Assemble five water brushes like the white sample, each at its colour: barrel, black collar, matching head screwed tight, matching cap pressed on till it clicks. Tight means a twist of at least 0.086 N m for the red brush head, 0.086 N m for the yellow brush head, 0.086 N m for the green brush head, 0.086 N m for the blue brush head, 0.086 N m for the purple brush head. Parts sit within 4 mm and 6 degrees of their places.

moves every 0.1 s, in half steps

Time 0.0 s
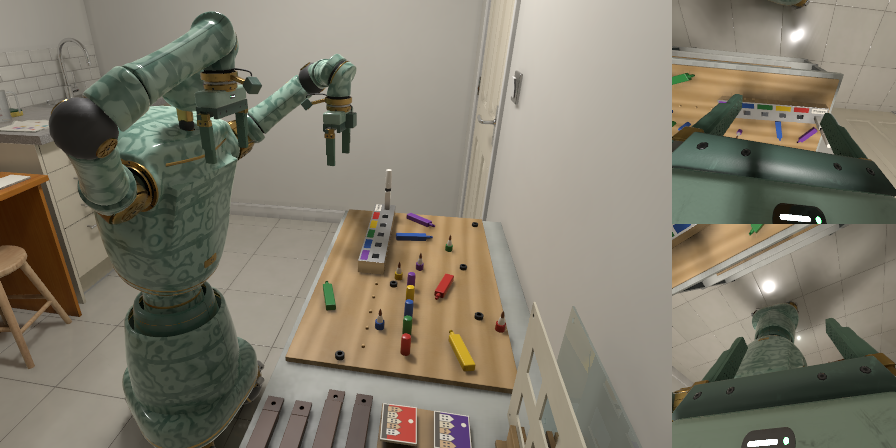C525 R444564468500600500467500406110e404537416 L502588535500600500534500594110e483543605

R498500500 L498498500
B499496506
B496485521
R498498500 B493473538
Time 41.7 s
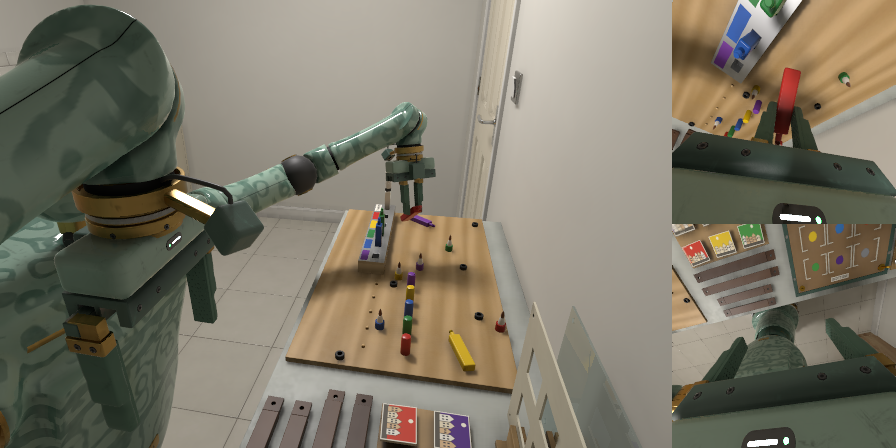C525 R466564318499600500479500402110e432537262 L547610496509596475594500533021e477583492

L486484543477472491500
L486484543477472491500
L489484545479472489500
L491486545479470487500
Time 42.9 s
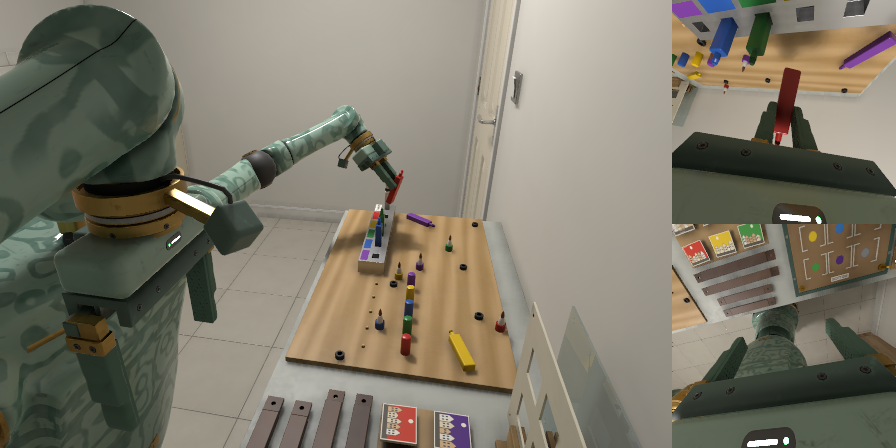C525 R465564318499600500479500402110e432537262 L541604526562568460554500584021e452584506

L491502549487472479500
L489506551489470479500
L489514553491470477500
L489524553491472477500
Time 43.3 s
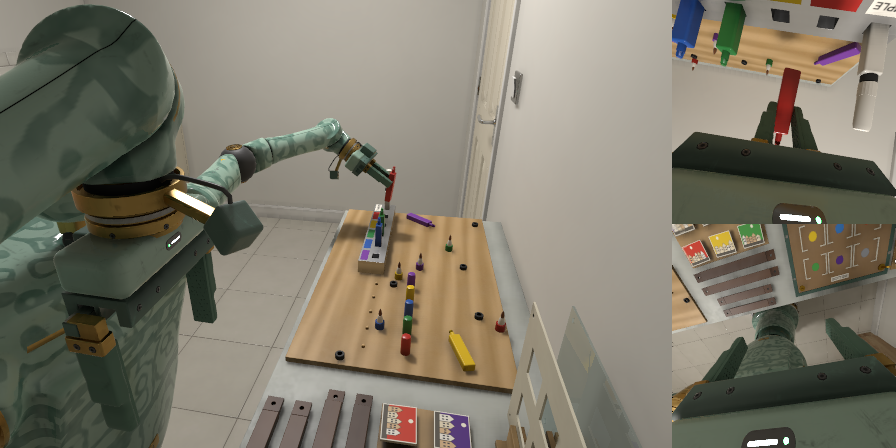C525 R465564318499600500479500402110e432537262 L539607537580553471534500594021e439581509

L489540549493474478500
L490554541495478482500
L495554524497486490500
L499542510498494496500
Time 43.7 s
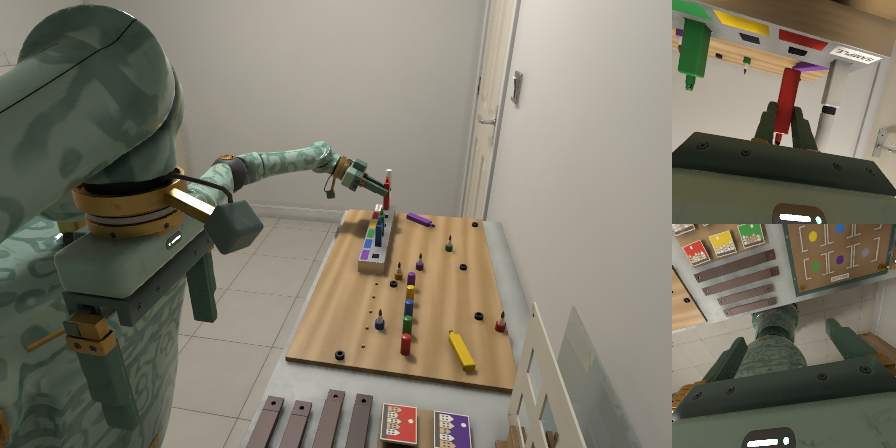C525 R465564318500600500479500402110e432537262 L537617545588543480522500598021e433588510

L498522502
L498508500
hold
hold
hold
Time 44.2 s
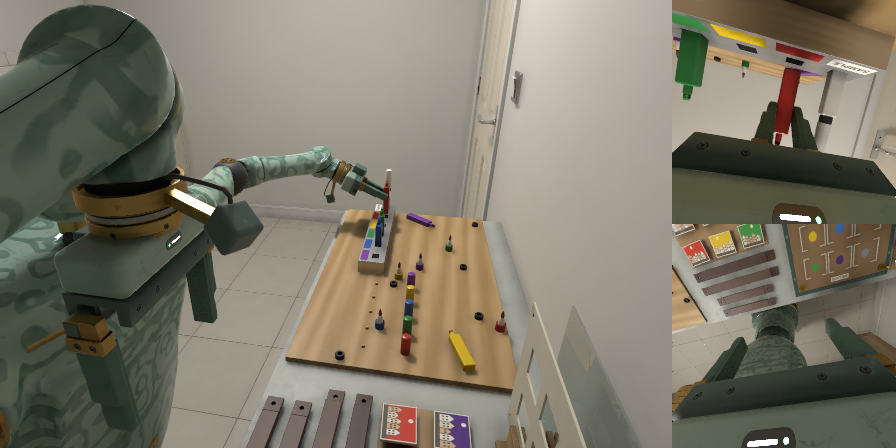C525 R465564318500600500479500402110e432537262 L537619545588543481521501598021e433590510

hold
hold
L496502500502498500500
L496508500502496500500
L496514500
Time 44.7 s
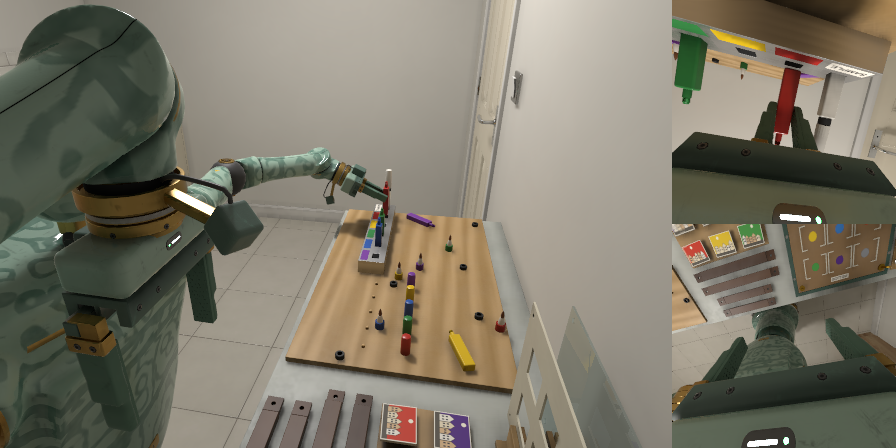C525 R465564318500600500479500402110e432537262 L537620545589543483519500598021e431590510

L498522500e498514500
Re500500500 L498526500e502520498
L498528500e504520498
L498524500e502516498
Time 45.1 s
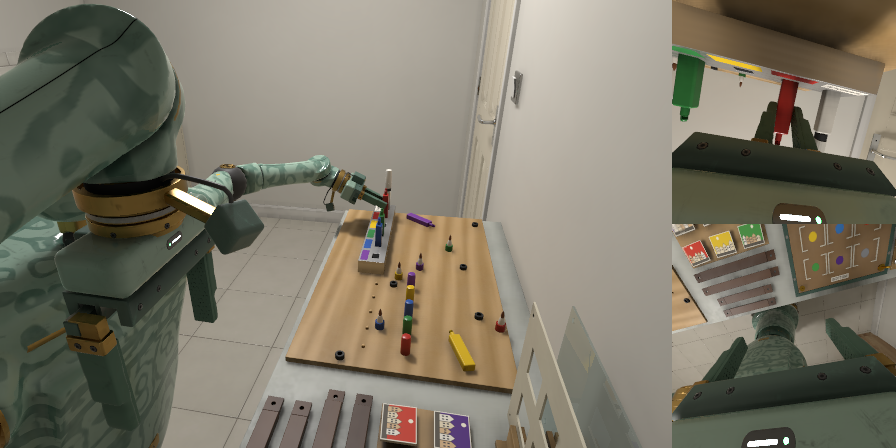C525 R465564318500600500479500402110e432537262 L537626545589543482520500598021e432594510

L498520500500500502500e506512500
L500512500
hold
hold
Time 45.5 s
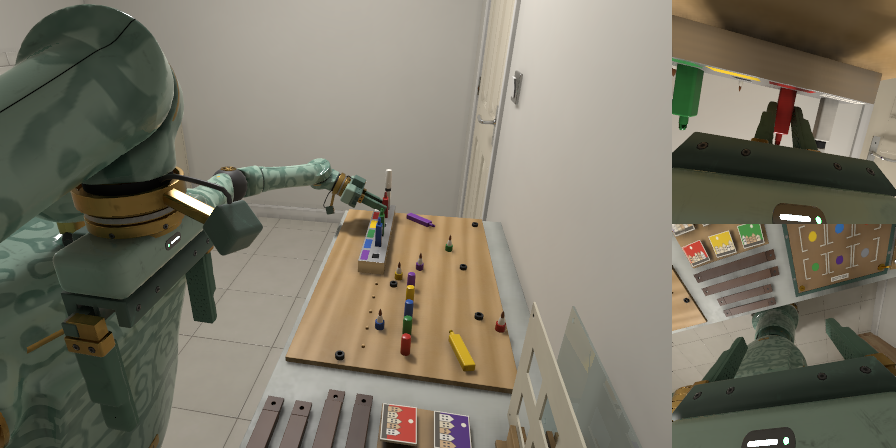C525 R465564318500600500479500402110e432537262 L537628545589543483519500598021e432595509

hold
L498500500500500500521
hold
hold
hold
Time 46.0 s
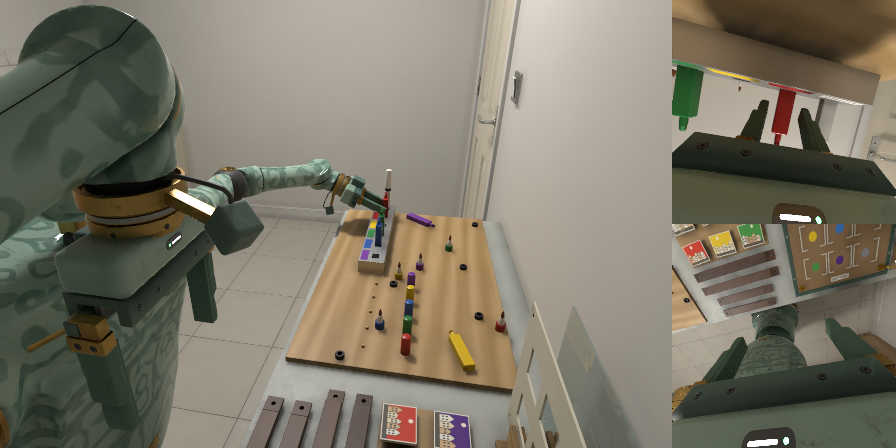C525 R465564318499600500479500402110e432537262 L537628545589543483519500598042e432596509

L500480498
L500452500e494500498
L500424496e496504500
L500404492500504502500
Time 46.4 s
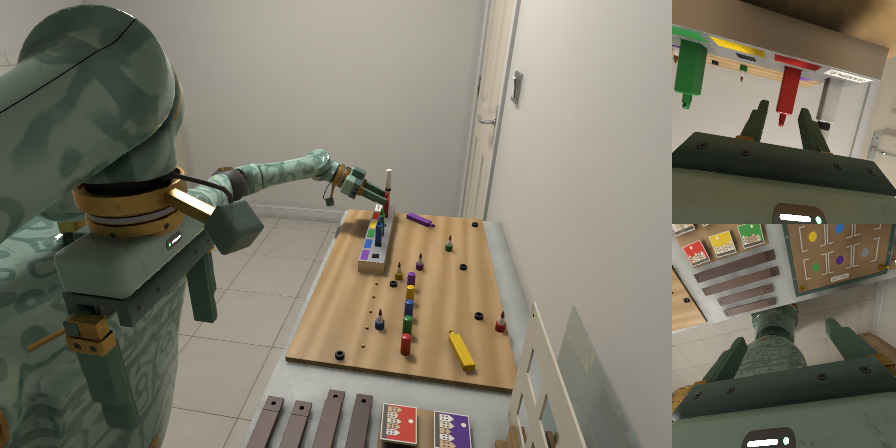C525 R465564318500600500479500402110e432537262 L537619545589543483519500598042e431596509

L500408474500510506500
L503426446503520510500
L504450426505528514500
L505480414507532516500
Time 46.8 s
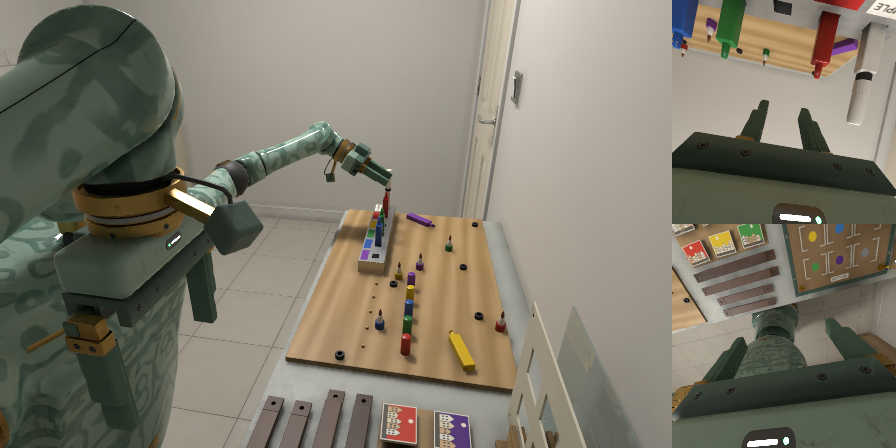C525 R465564318499600500479500402110e432537262 L537603534582550472532500595042e434591510

L507504407507534516500
L506516405507534514500
L506524403509534514500
L504530402509532516500
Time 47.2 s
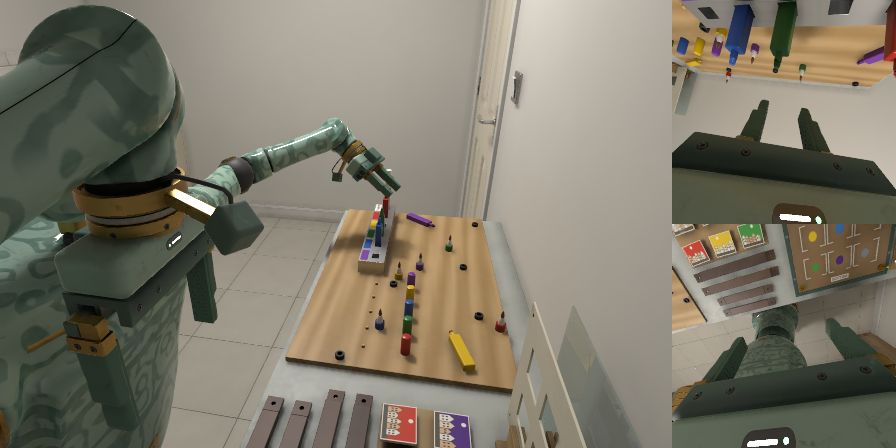C525 R466564318499600500479500402110e432537262 L539605517569559459552499585042e437589509

L506536399509532516500
L506538397511532513500
L506538399511530511500
L504538400511528509500
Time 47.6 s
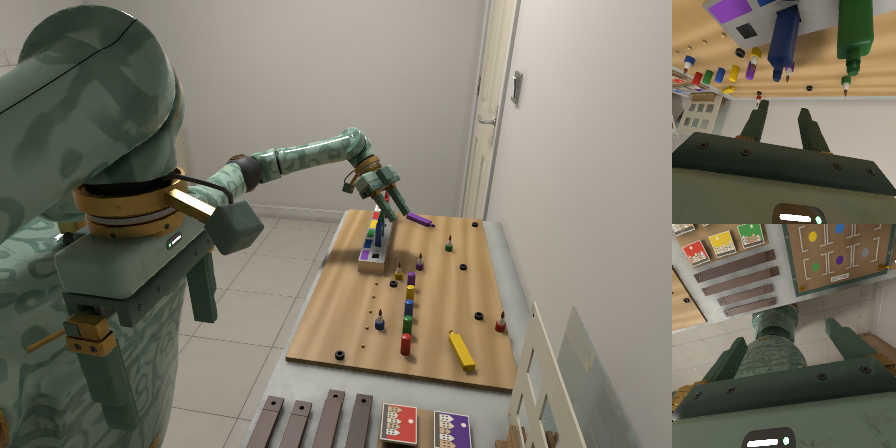C525 R466564318499600500479500402110e432537262 L540613495551569449571499571042e442587509

L506538399510526507500
L508536399508524508500
L508532401506520508500
L507524411506514504500
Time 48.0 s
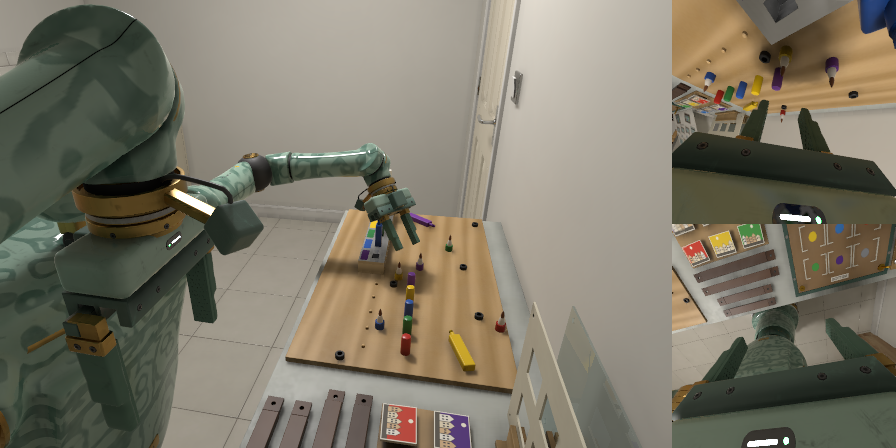C525 R466564318499600500479500402110e432537262 L542622470535576446584500555042e450586507

L506516428504510502500
L505508446
L502504468
L499500486500500500500
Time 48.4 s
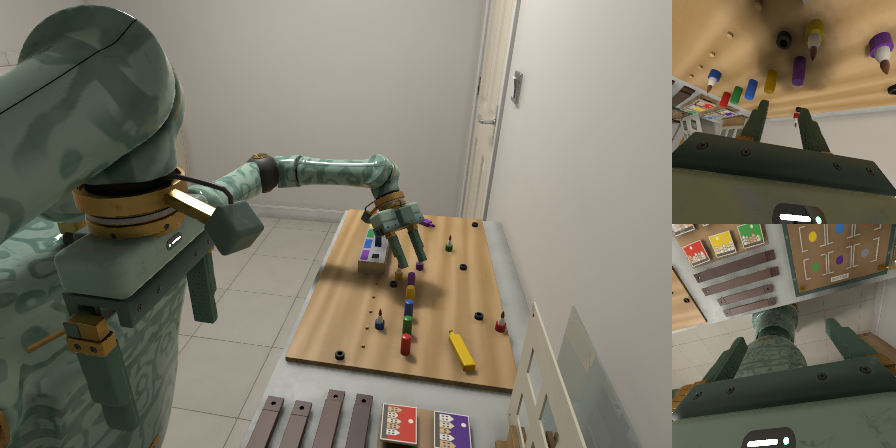C525 R466564318499600500479500402110e432537262 L543625458532578446586500551042e455586505

hold
hold
L500498502
B501500500
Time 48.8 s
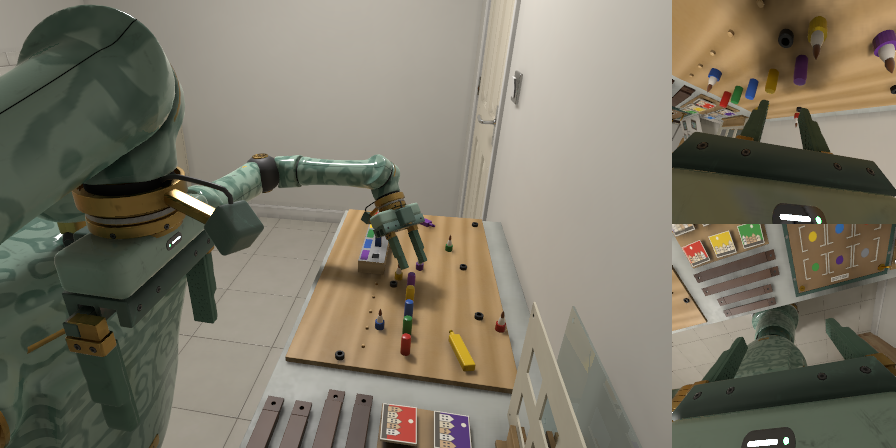C525 R466564318500600500479500402110e432537262 L543625457532578446586500551042e455586505

B505499501
B511498502
B516497503
B519497504
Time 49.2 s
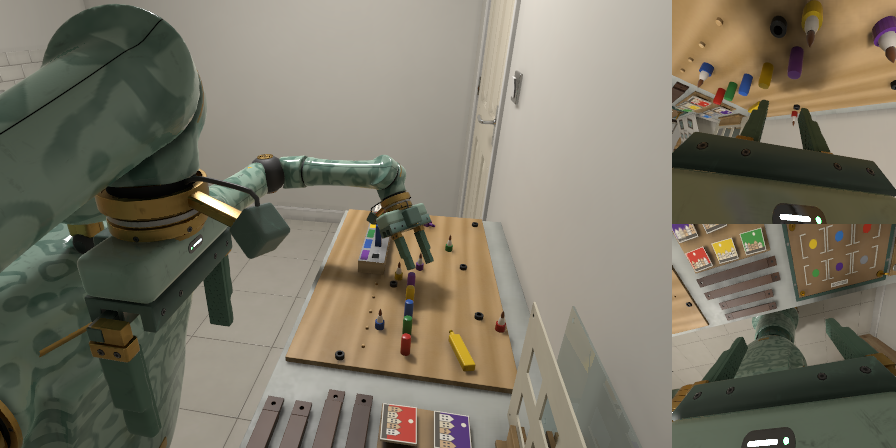C525 R471564317500600500479500402110e436537260 L547625456533578446586500552042e458586504

B519497504
B518497504
B515497503
B511498502
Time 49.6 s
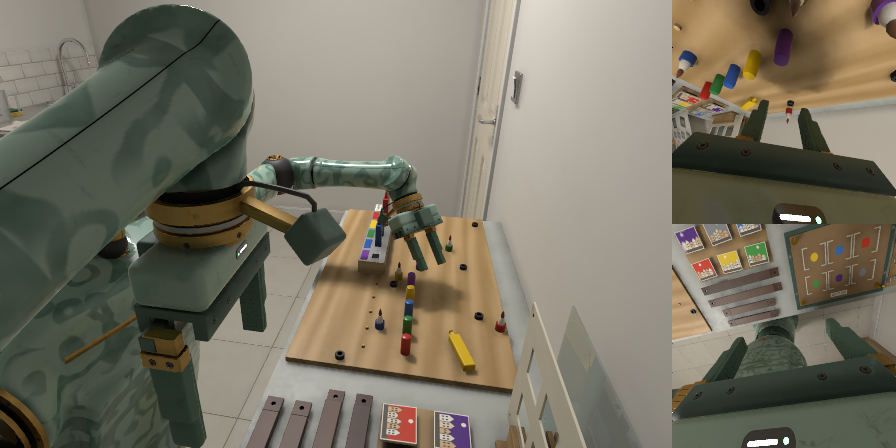C525 R479564315499600500480500402110e445537258 L553625455533578447585500553042e464586502

hold
hold
hold
hold
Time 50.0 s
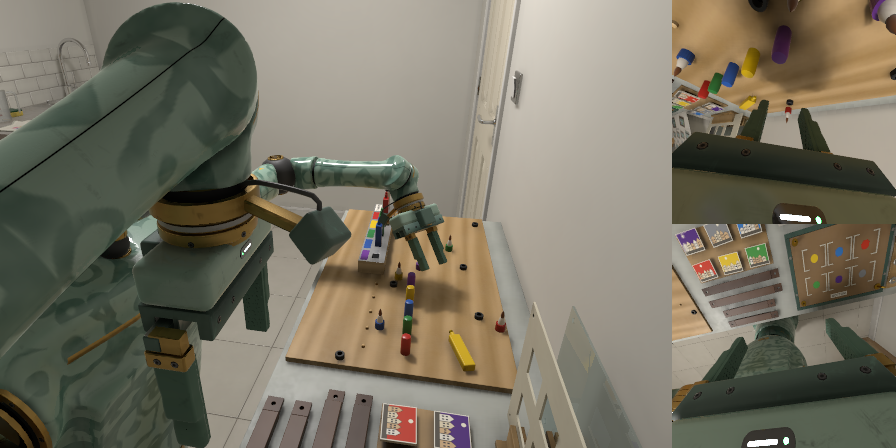C525 R479564315500600500480500402110e446537258 L554625455533578447585500553042e465586501

hold
L501480482502506502500
L502464460504512504500
L504472432510520505500
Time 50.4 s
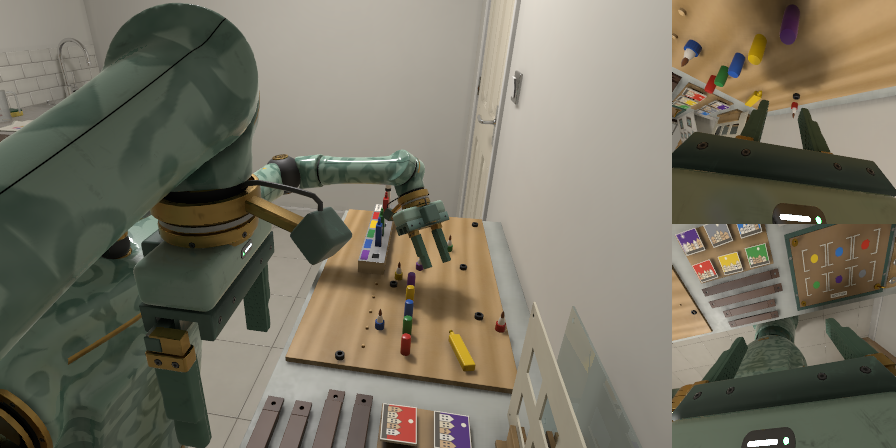C525 R479564315500600500480500402110e446537258 L554620449529580447588500547042e468585500

L507492411512524505500
L508506403512526505500
L508516403514528505500
L508524405514528503500e571486450
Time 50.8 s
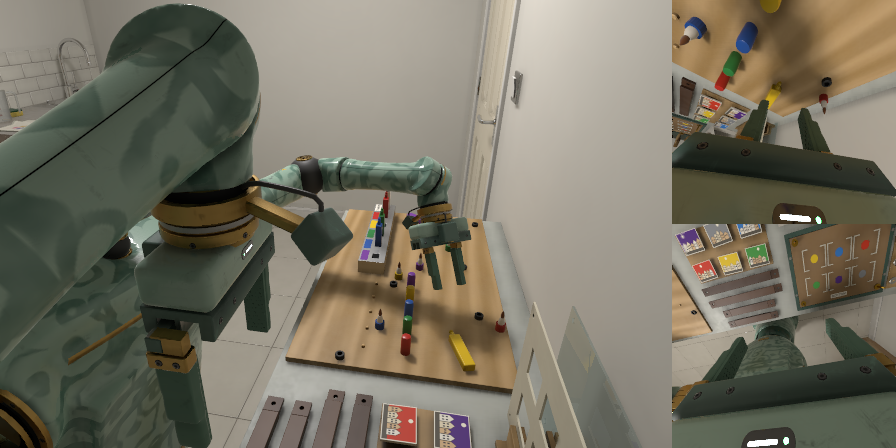C525 R479564315500600500480500402110e446537258 L556622431516585450595500531042e483583492

L507528409512526503500e565488448
L507530421512524503500e561498446
L506536434510520501500e549506453
L505532454506512500500
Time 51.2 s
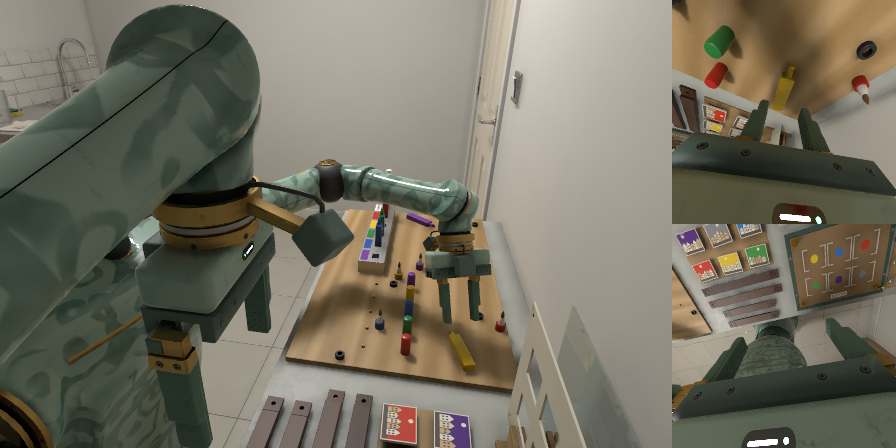C525 R479564315499600500480500402110e446537258 L557629414506590456599500513042e496582481

L501526476504506500500
L500514492
L500504498500502500500
hold
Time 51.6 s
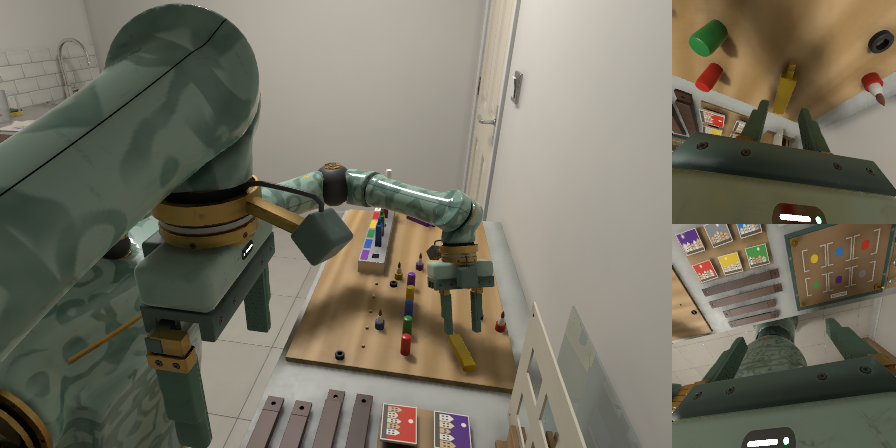C525 R479564315500600500480500402110e446537258 L558633410504591458600500509042e498583478

L498498500
hold
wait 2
L496508500
L494518500500498498500
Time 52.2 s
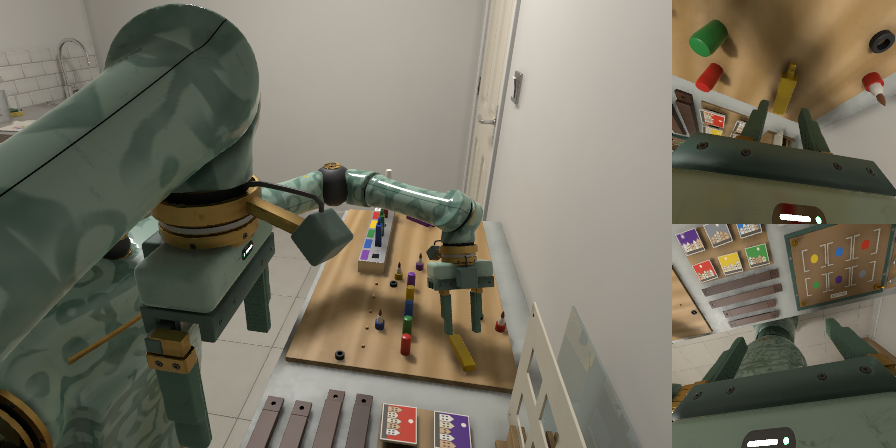C525 R479564315499600500480500402110e446537258 L557634410504591458600500509042e498584478

L496522500
L500522500
L500524498
L498524498
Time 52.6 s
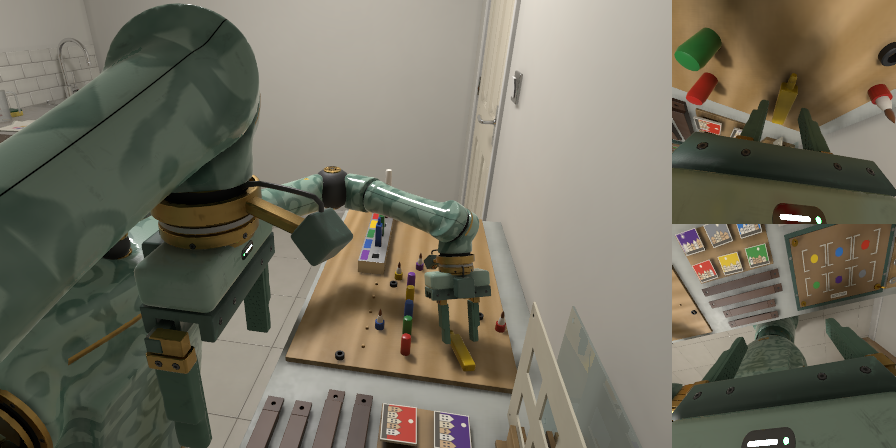C525 R479564315499600500480500402110e446537258 L557638410505590458599500510042e498586479

L498520500
L498514500
L500506500
hold
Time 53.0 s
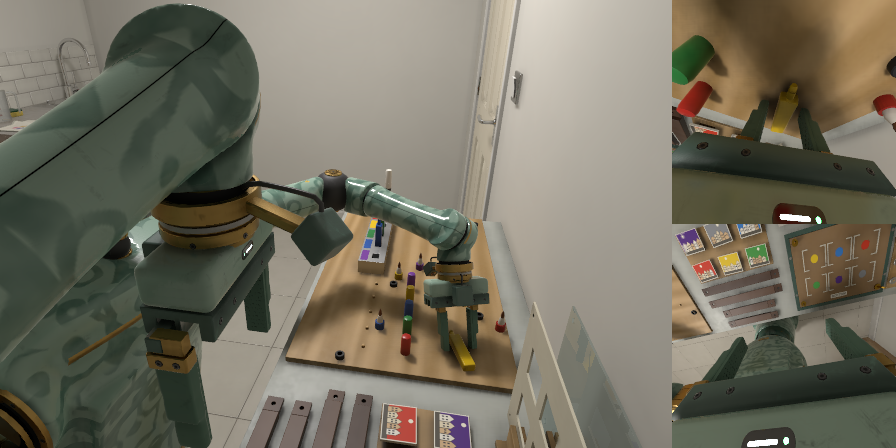C525 R479564315499600500480500402110e446537258 L557642410505590458599500510042e498588479

hold
L498498500500500500476
hold
hold
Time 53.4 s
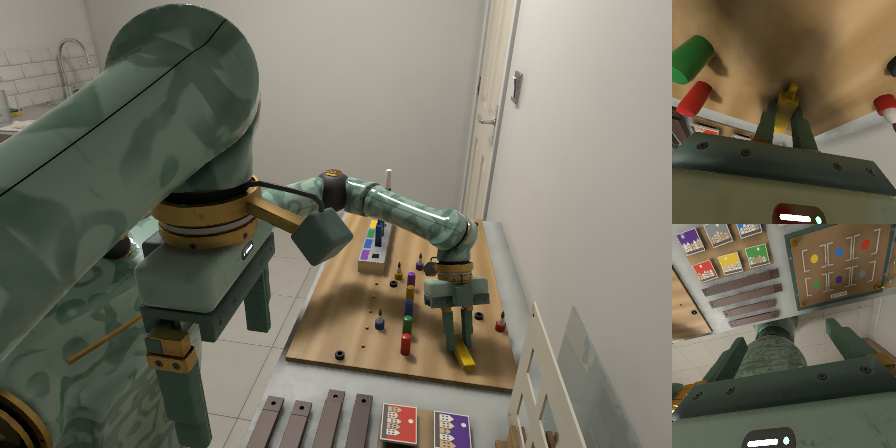C525 R479564315499600500480500402110e446537258 L557642410505590458599500510021e498588479

hold
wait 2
L498468502504504500500
L498440504508510502500
L494438504514518501500
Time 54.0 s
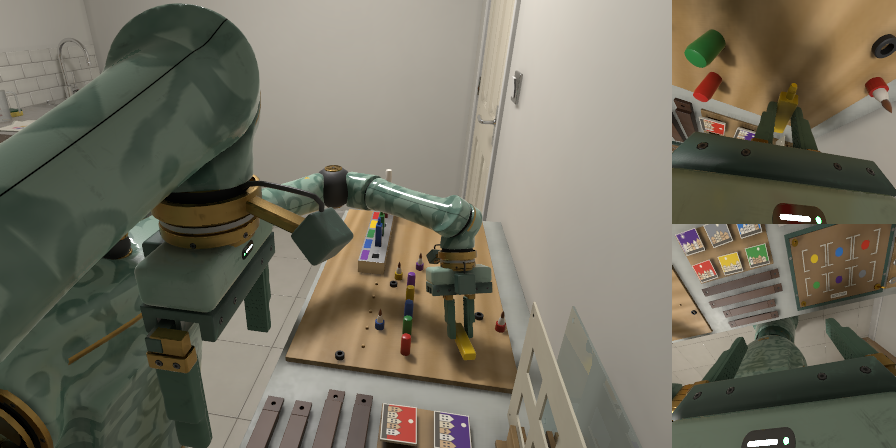C525 R479564315499600500480500402110e446537258 L557636411503592460600500507021e498585478

L494450506522526501500
L494458508526530500500
L496464508524528499500
L496468508524528497500
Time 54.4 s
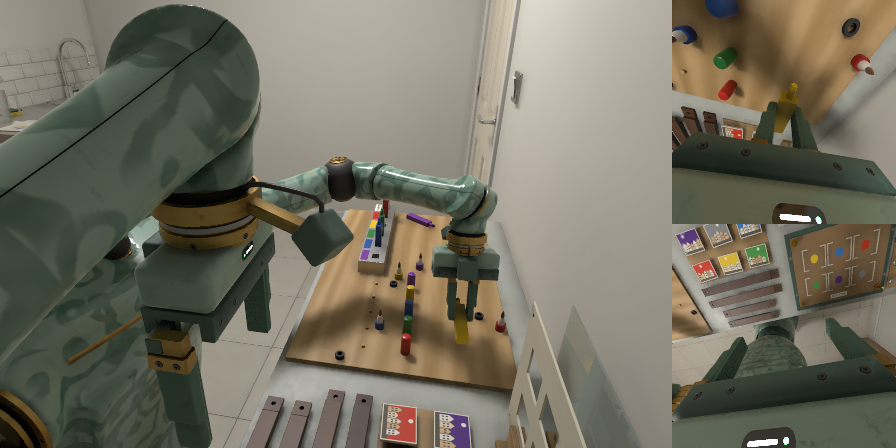C525 R479564315499600500480500402110e446537258 L556626412497598478599500484021e502578472

L496470508526530494500e512466473
L496470508526530494500
L499470510524528493500
L499470510523528491500
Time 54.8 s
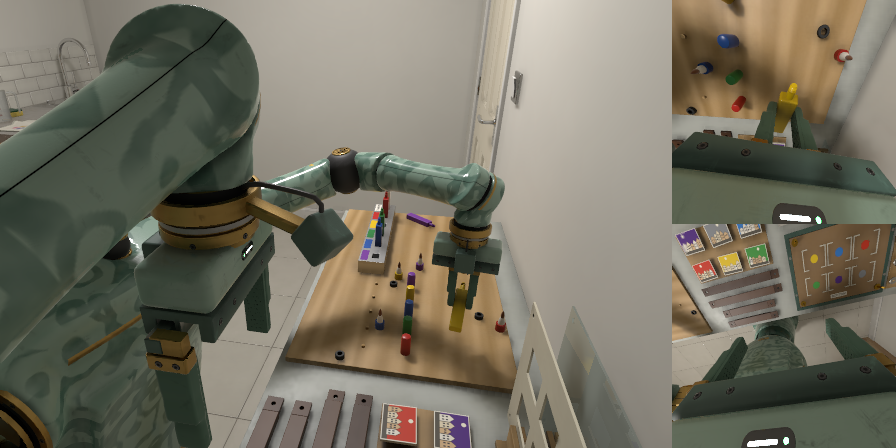C525 R479564315499600500480500402110e446537258 L556620414498600495594500465021e504572467

L498470508523530491500
L500468508521530489500
L500468508521528487500
L500466508521528487500
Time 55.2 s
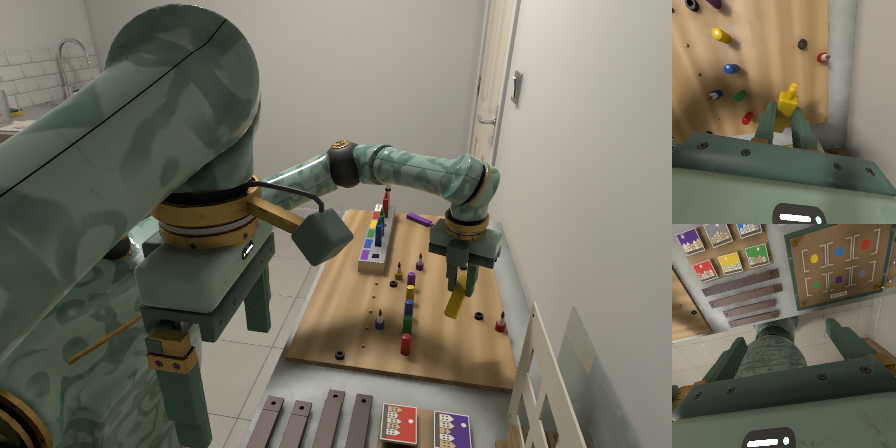C525 R479564315499600500480500402110e446537258 L556613416509599513582500442021e505567465

L500462508519528487500
L500458508517528485500
L500454508515524485500
L500456506511516489500
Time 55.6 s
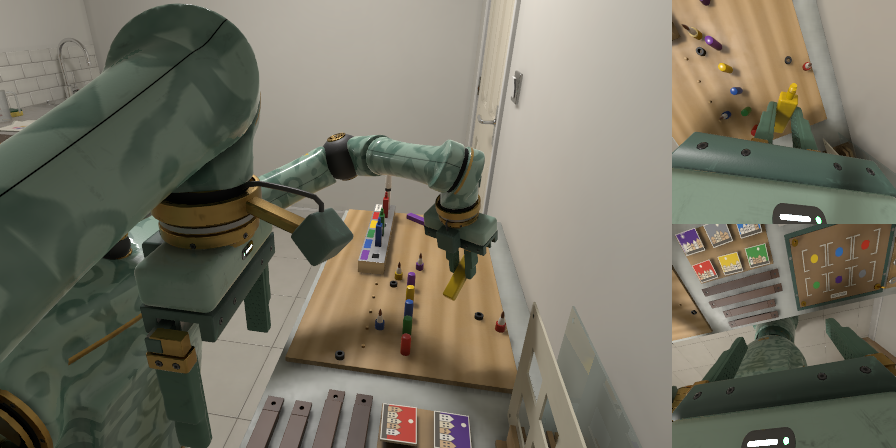C525 R479564315499600500480500402110e446537258 L557605418522595521570500429021e503564465

L498462504506510494500
L498478502
hold
hold
hold
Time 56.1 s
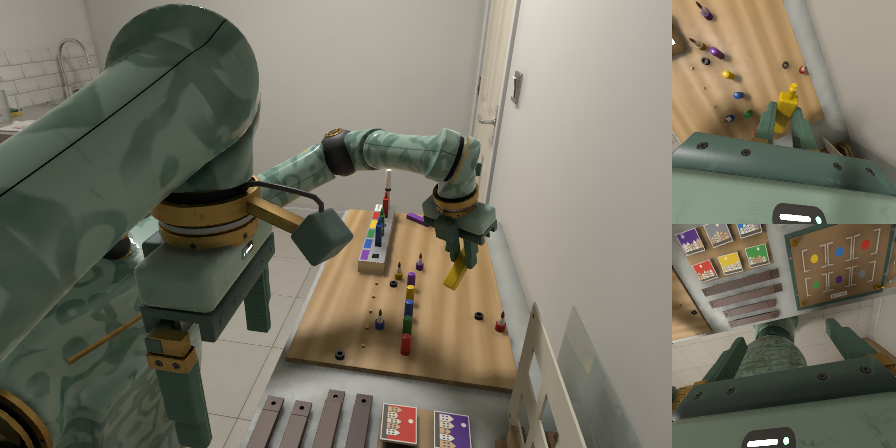C525 R479564315499600500480500402110e446537258 L557600418525594522567500426021e502561465

B499501500
B498505500
B496511500
L498500504500500500500 B493516500
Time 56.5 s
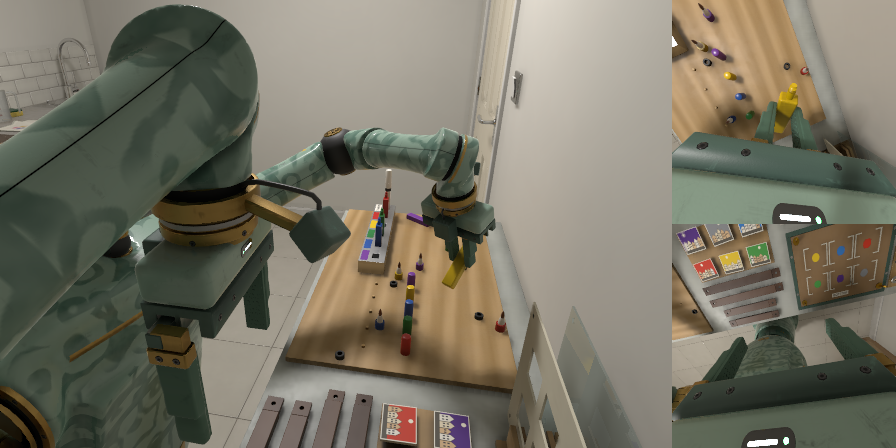C525 R479564317499600501480500402110e446537260 L556600420525594523567500426021e502561467

B490522500
B488527500
B486531500
B484535501
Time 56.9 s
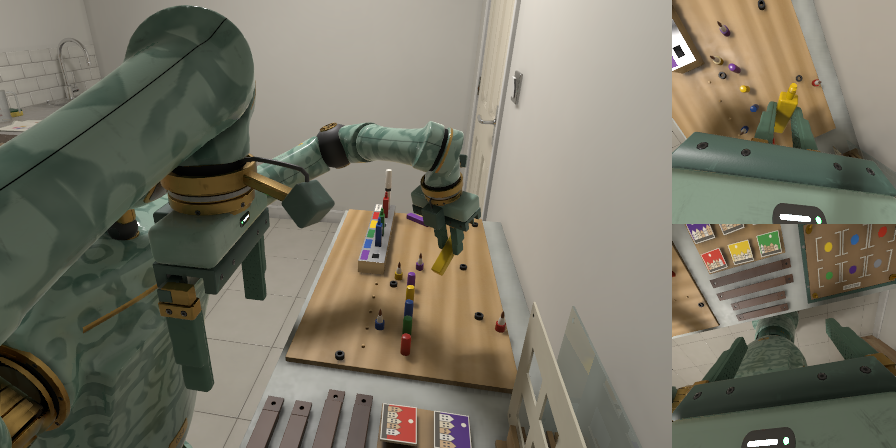C525 R476564327500600500480500402110e443537272 L554600431525594523567500426021e499561479

B482540501
B480544500
B479546500
B479548501
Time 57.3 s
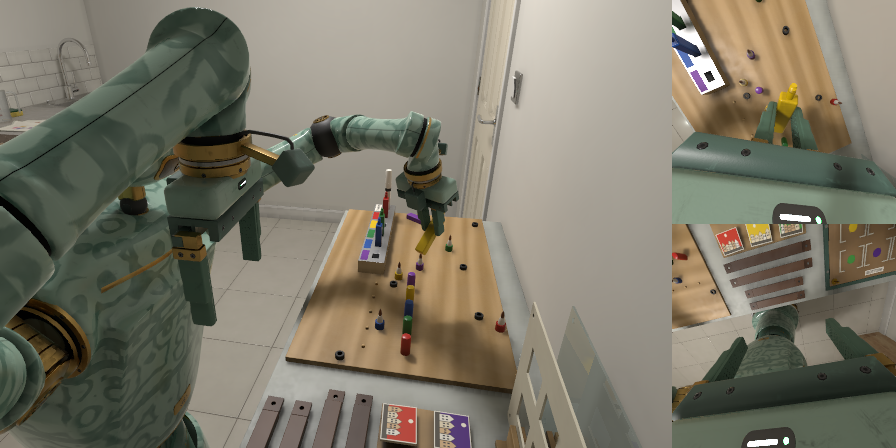C525 R471564349499600500481500402110e439537292 L549600453525594523567500426021e495561500

L500498498 B478550501
B477551500
B476552500
B477552501
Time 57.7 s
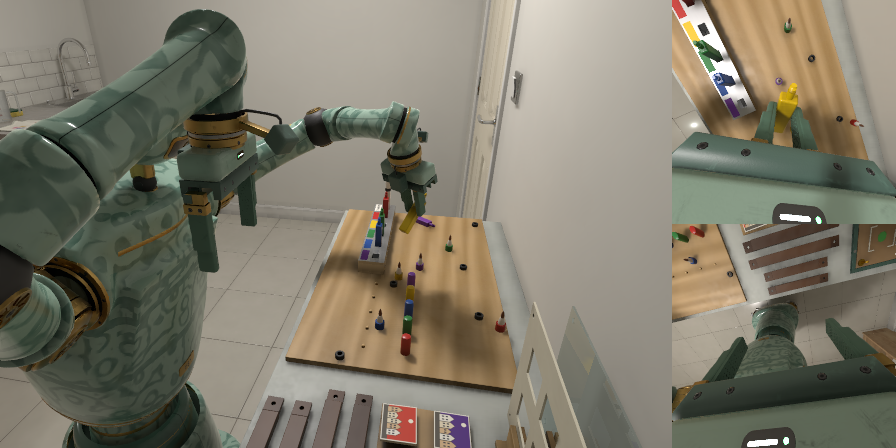C525 R466564373499600500481500402110e433537316 L544600477525594523567500426021e489561523

B477551501
B478550500
B479548500
B480546501
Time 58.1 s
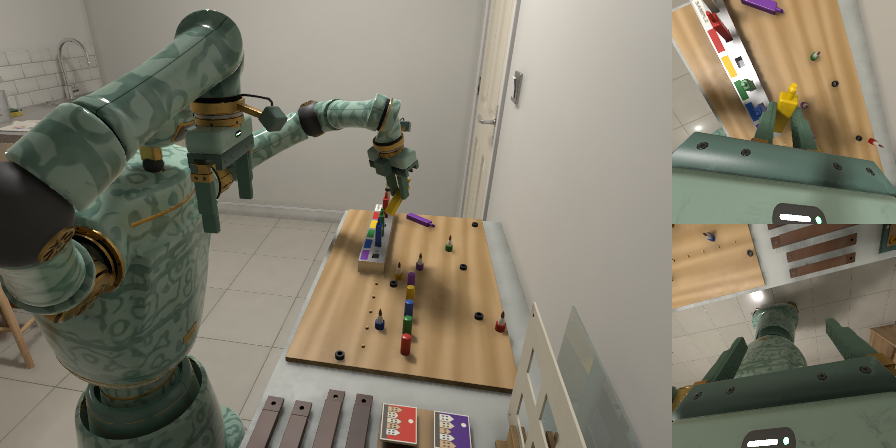C525 R461564397500600500481500402110e429537340 L538600501525594523567500426021e484561547

B481542501
B482538500
B484534500
B486531500
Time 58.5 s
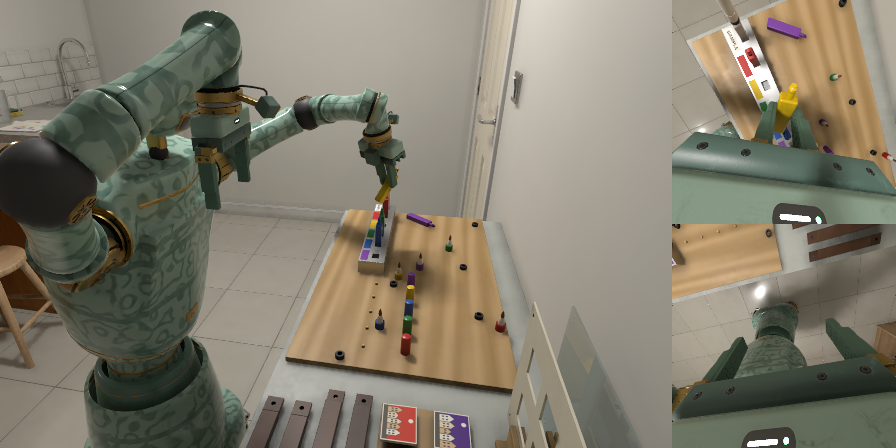C525 R457564414499600500481500402110e424537358 L534600517525594523567500426021e480561566

B489526501
B491521501
B494515500
B496509499
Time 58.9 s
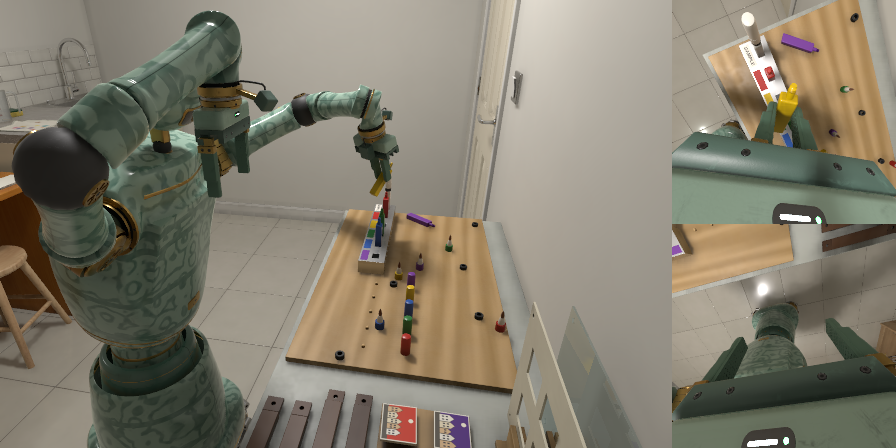C525 R455564426500600500481500402110e422537368 L532600530525594523567500426021e477561576

hold
hold
hold
hold
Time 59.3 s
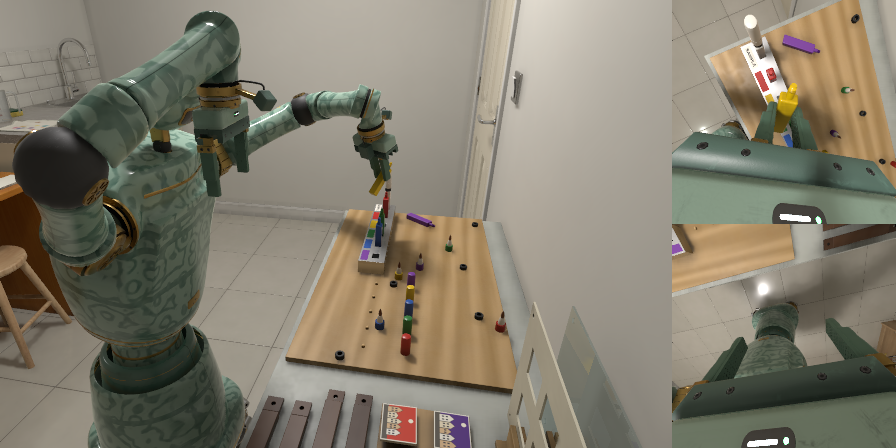C525 R454564426499600500481500402110e422537369 L532600530525594523567500426021e477561577

hold
L498488502504508496500
L500478502509516489500
L500486502511522485500
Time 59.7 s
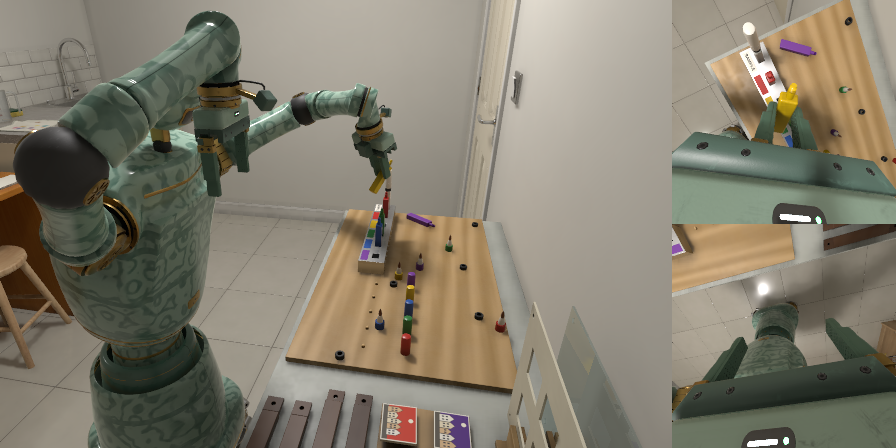C525 R455564426499600500481500402110e422537369 L532598531530592524563500422021e477561577

L502500504513524481500
L502512506513526481500
L502516504513528479500
L502520502511528479500
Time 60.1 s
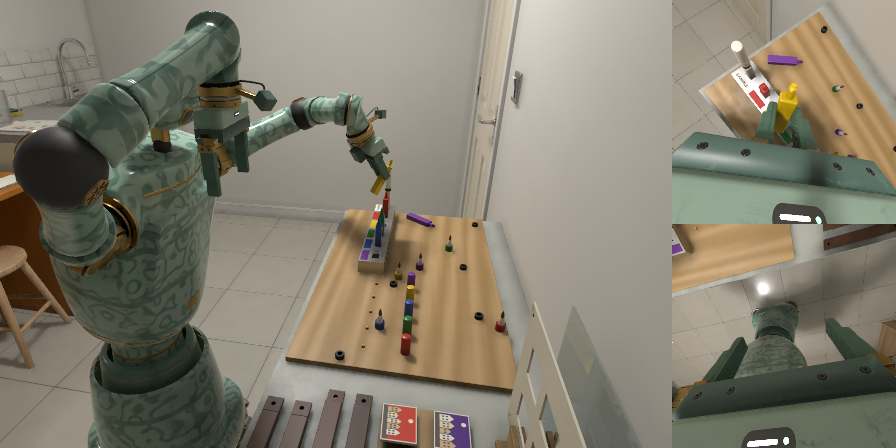C525 R455564426499600500481500402110e422537369 L532599531548584525546500411021e475566582

L502520500509528479500
L502522500509528477500
L502524500509526477500
L502524500507526478500
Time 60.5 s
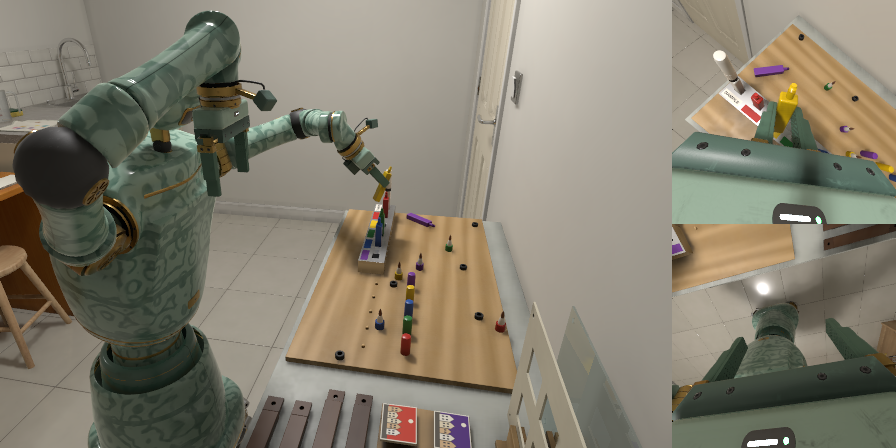C525 R454564426499600500481500402110e422537369 L533605531565574518527500404021e473575589

L502524500505528478500
L502526500503528476500
L502528500503528476500
L500528498501528476500
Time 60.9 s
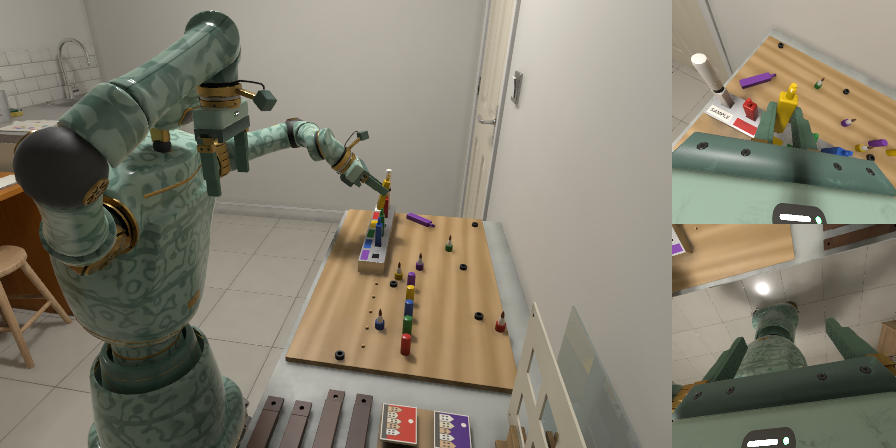C525 R454564426499600500481500402110e422537369 L534611531579561505506500400021e466584597

L500526498499528476500
L500526498499526478500
L498524498499522480500
L498520498499516484500
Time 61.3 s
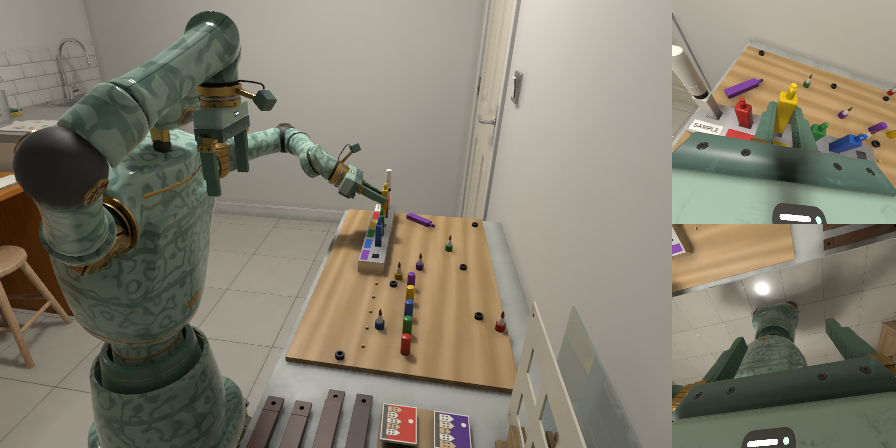C525 R454564426499600500481500402110e422537369 L534616530587547488487500401021e457590604

L498514498499512490500
L500508498
L500502500498502498500
hold
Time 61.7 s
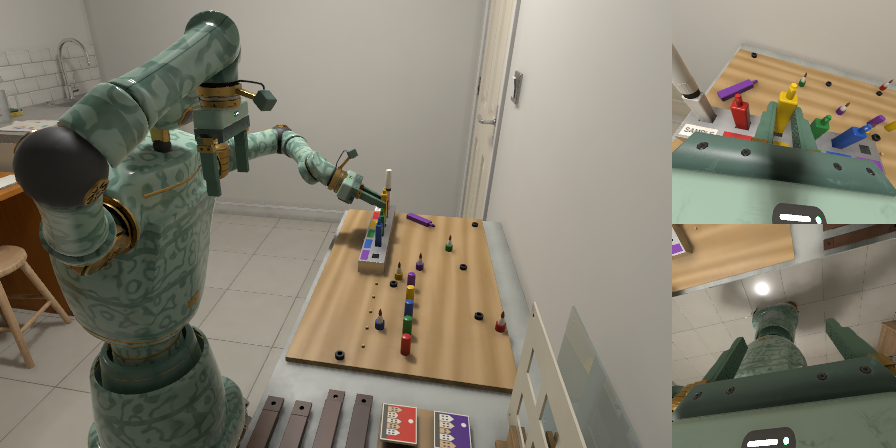C525 R454564426499600500481500402110e422537369 L533619530589543483481500402021e454591605

L498498500500500500500
hold
hold
hold
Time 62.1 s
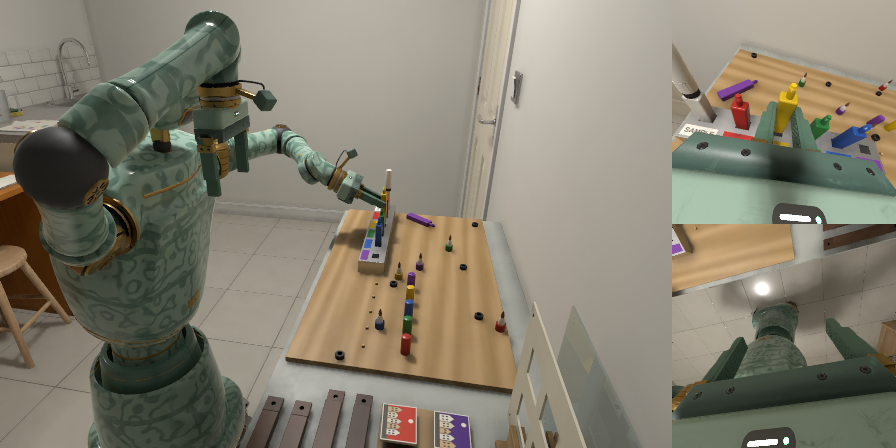C525 R454564426499600500481500402110e422537369 L533619530589543483481500402021e454591605

L500502498500504498500
L498508498500506498500
L498516500
L498522500
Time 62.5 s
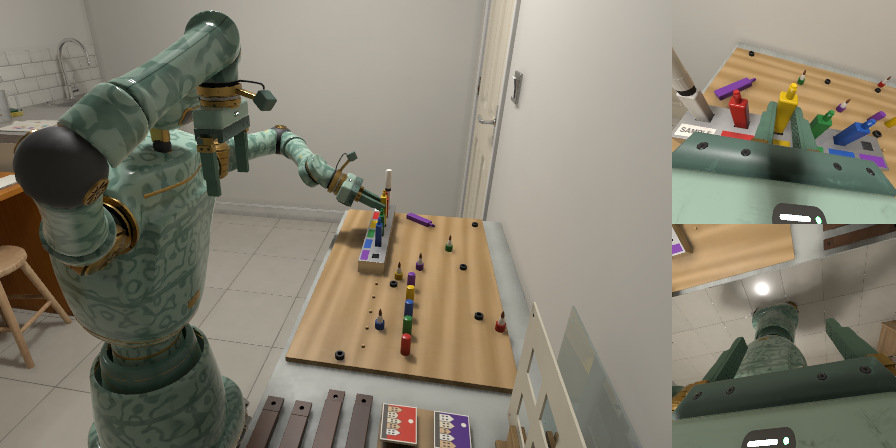C525 R454564426500600500481500402110e422537369 L533621530589542480478500402021e454592606

L500526498
L500528498
L500526500
L498522500
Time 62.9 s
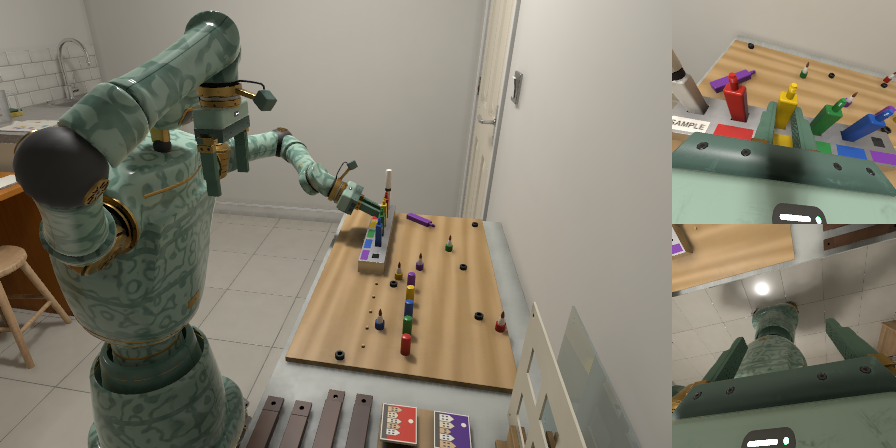C525 R454564426499600500481500402110e422537369 L533627530589542480478500402021e454594605

L498510500
hold
hold
L498500500500500500521
hold
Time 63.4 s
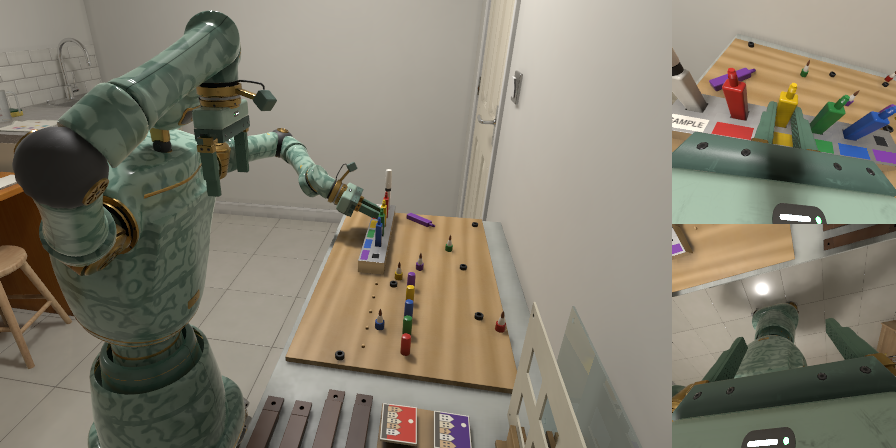C525 R454564426500600500481500402110e422537369 L533628530589542480478500402029e454594605

L500500500
hold
L488484501500502502500
L468460504502504506500
